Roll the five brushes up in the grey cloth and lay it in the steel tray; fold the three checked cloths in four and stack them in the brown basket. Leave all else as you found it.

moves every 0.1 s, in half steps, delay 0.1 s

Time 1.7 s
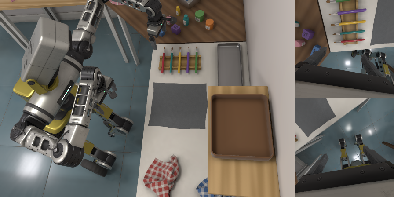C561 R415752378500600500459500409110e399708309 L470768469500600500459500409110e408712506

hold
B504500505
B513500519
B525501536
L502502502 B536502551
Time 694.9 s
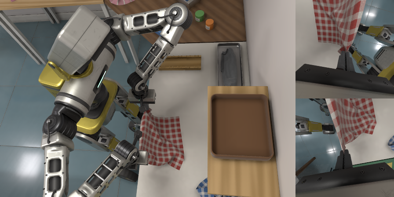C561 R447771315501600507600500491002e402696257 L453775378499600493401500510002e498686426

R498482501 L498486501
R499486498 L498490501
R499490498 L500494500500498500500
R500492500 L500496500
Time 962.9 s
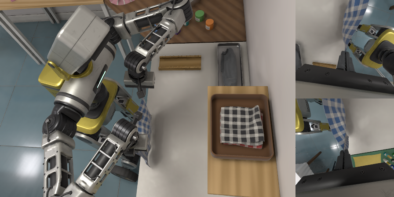C561 R450739318493600502599507490002e410689260 L456739378493600499401493510002e500690438

R519526497500500496500 L520526499500500496500
R526526498499500494500 L526526498499500494500
R532524497498500492500 L532524497499500494500
R535522497498500492500 L535522497498500492500
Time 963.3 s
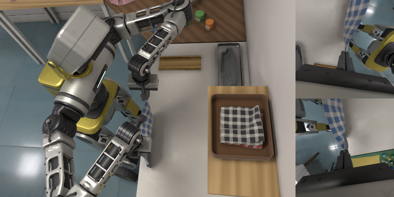C561 R454745317496600502599504491002e411692260 L460745378496600499401496509002e500693439

R537520497500500491500 L535522497499500489500
R536520495499500489500 L537520497499500489500
R536522495499500489500 L537520497499502489500
R537522497499500489500 L537520497499502489500
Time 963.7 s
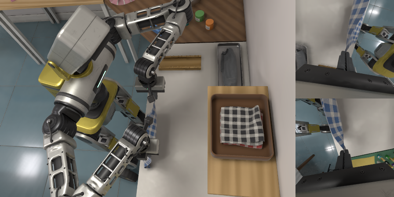C561 R462750316503600501599497490002e414694260 L468750377503600498400503509002e501696442

R537520497499500489500e512500505 L537520497499500489500
R537520497499500489500 L537520497499500489500e499500507
R537520497499500489500 L537522497499500489500
R537520497499500489500 L537520497499500489500
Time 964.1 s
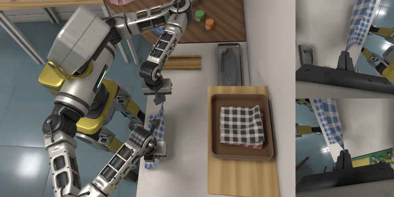C561 R470754316510599500599490490002e417695261 L475755376510599498401510510002e500697443

R537520497500500487500 L537520497499500489500
R537522497500500487500 L537522497498500488500
R537522497498500488500 L536522495498500488500
R535522497498500488500 L536522495500500487500
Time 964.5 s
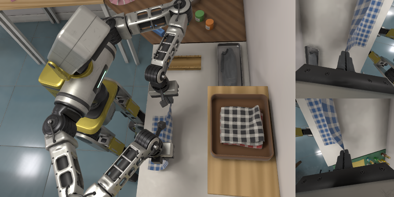C561 R479760315520598500598480490002e420698262 L485760375519598496402520510002e501699444

R536520495500500487500 L535520497500500487500
R536522495500500487500 L535522497498500488500
R537522497498500488500 L537522497498500488500
R535522497498500488500 L537522497498500488500
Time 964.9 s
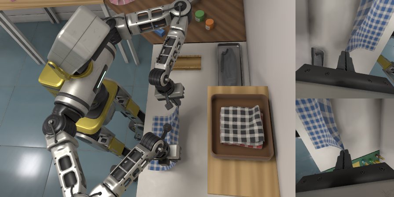C561 R486764314528596499596472490002e421700263 L491764375527596496404528509002e501701444

R535520497498500488500 L534520496498500488500
R534522496500498487500 L535522497500500487500
R534522496500498487500 L535522497500500487500
R534522496498500488500 L532522497499500489500
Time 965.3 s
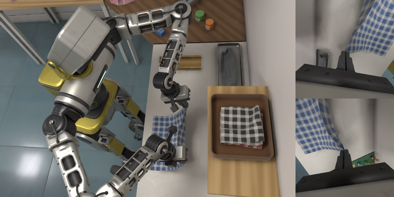C561 R494769313538593498592462492002e424705264 L500770374537593495408538509002e501704444

R533520498499500489500 L531520495499500489500
R526518498500500491500e510506506 L528518497499502489500e501502497
R521514498500500491500 L521514498498502492500
R515508499499500494500 L515510499499500494500
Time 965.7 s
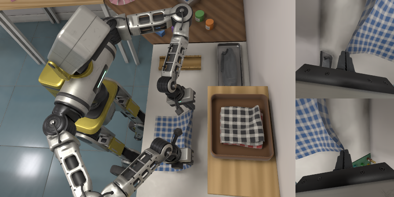C561 R500773313544590498590456492002e426706265 L506774373543590494411544509002e501705444

R508506498500500496500 L509506500
R504504500 L504502500
R502502499 L503500501499500498500
hold
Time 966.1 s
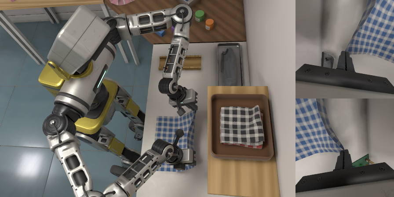C561 R502775313547588498588453492002e427707265 L508775373546589494412546509002e501706443

hold
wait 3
R498500501 L496502500
R494502501500502500500 L493504499
R488506502 L488506502501500502500
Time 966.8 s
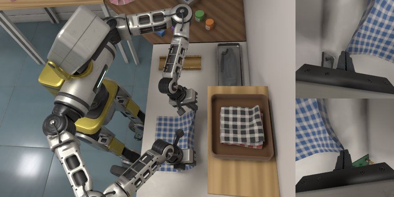C561 R502775313547588498588453492002e426708265 L508775373546588494412547509002e501706443

R483510502499500503500 L484508504
R479512502 L478512505501500502500
R476514501499500503500 L472514506499500503500
R474516502 L469514505500498504500
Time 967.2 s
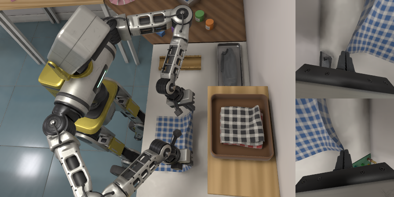C561 R499777313546589497589454491002e425708265 L505777374545589494411546509002e501707443

R471516504500500504500 L469516505
R470516502 L469516505501500502500
R471518502502500504500 L471516504499500503500
R472518503 L471518504500500504500
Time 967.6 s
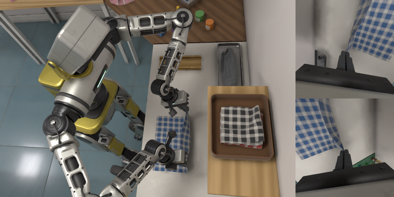C561 R493780313543590497590457491002e423710264 L498780375543590495410544508002e501710442

R472518503499500503500 L471520504
R471520502499502503500 L471520504501500502500
R472520503501500502500 L471518504499500503500
R474520502501500502500 L471520504e499512489
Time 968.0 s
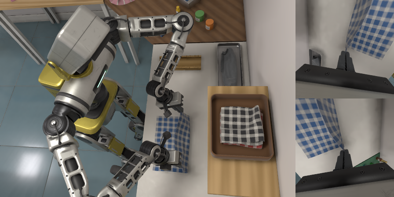C561 R487784314541591497591459491002e420712263 L491784376541591495409541508002e500714440

R473520501499500503500 L472520503501500502500
R473520501499500503500 L472520503
R474520502501500502500 L472520503501500502500
R472522503501500502500 L471522502499500503500
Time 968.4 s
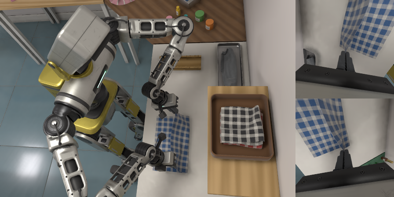C561 R481789314540592497591460491002e418714262 L485789377540592495409540509002e500717438

R474522502501500502500e496504500 L472522503
R474522502e492504497 L473522505501500502500
R477520503501500502500 L474522502
R476524501 L474522502501500502500
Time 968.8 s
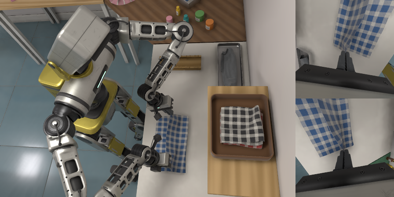C561 R474794315538592498592462491002e415716261 L478794378538592495408538509002e499723435

R476524501 L474524502
R477524503 L474524502
R477524503 L476522501
R476524501 L477524503
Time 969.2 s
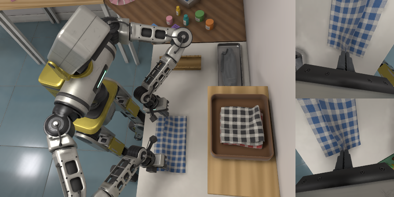C561 R469799316538593498592462490002e413719261 L473799378537593495408538509002e497728432

R477522503 L479524502
R481518503 L480518501
R485516501 L485514501
R491510500 L489512501
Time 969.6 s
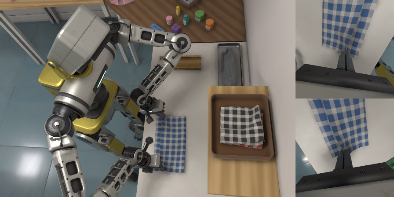C561 R465803316538593498592462490002e411722261 L469803378537593495408538509002e496731430

R494508501 L494508501
hold
hold
hold
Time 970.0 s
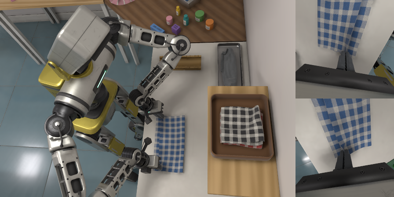C561 R463805316538593498592462490002e411723261 L467805379537593495408538509002e495733430

L500500500
R497500499 L497500499
L496502500499500498500
R495502498499498498500 L494502501
R493502499 L494502501499502498500
R491502500499500498500 L494502501498502496500
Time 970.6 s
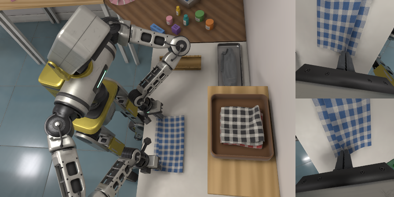C561 R463805316538592498592462491002e410723261 L466805379538592495408538508002e495734429

R492502502499500498500 L494504501
R494504501 L494504501e497502490
R496504500501500497500 L496502500501500497500e500500491
Le499502494
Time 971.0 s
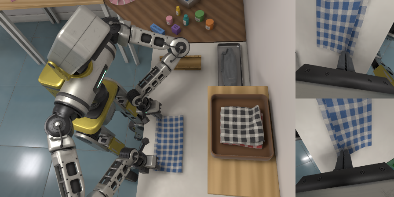C561 R461806316539592497592461492002e409723261 L465806379539592494409540509002e495735428

L498502501
hold
hold
hold
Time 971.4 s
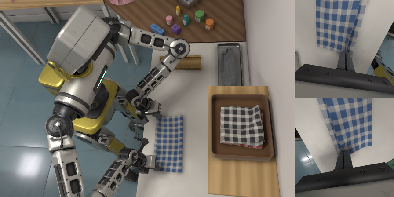C561 R461806316540592498591460491002e408724260 L464806379540591494409541509002e494735428

R498500501500500500510 L498498501500500500510
R498498501
R496498500 L496498500
R493498499499500498506 L494498501500498500506
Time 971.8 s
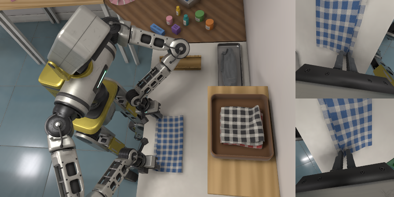C561 R460806316540592498591460491012e408723260 L464806379540591494409541509012e494735427

R491498500 L491496500
R489498501501500502500 L489496501499500503500
R488498502500500504500 L487498500500500504500
R485498501500500504500 L487500500500500504500
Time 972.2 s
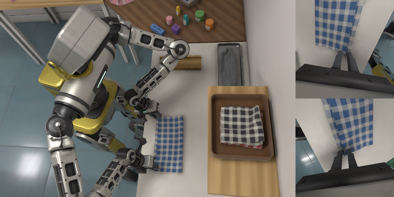C561 R458805316539592498592461491018e407723260 L462805379539592494408539508018e494736427

R483496502501500506500 L485498501501500506500
R483494502500500509500 L483494502501500506500
R489490501500500509500 L488488502500500509500
R494486501501500511500 L494484501501500511500
